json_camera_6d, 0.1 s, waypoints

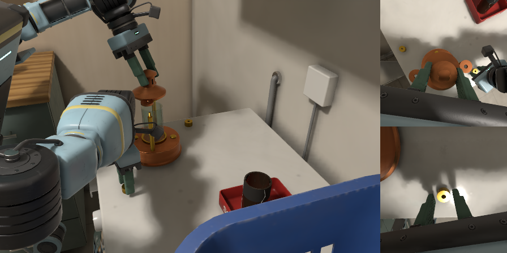R -153 137 760, 0 86 52, 50 45 -74, 34. L -104 -125 792, 39 85 34, -35 49 -80, 45. Base. Camera 537, -1 -85 -52
{"right": {"position": [-0.153, 0.137, 0.760], "rotation": [0.866, -0.261, 0.426, 0.500, 0.446, -0.742], "gripper": 0.034}, "left": {"position": [-0.104, -0.125, 0.792], "rotation": [0.848, -0.192, -0.493, -0.354, 0.487, -0.799], "gripper": 0.045}, "base": [0.000, 0.000, 0.000]}

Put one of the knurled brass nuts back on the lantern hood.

{"right": {"position": [-0.153, 0.139, 0.761], "rotation": [0.868, -0.263, 0.420, 0.496, 0.447, -0.745], "gripper": 0.013}, "left": {"position": [-0.099, -0.112, 0.800], "rotation": [0.851, -0.183, -0.492, -0.355, 0.491, -0.796], "gripper": 0.036}, "base": [0.000, 0.000, 0.000]}
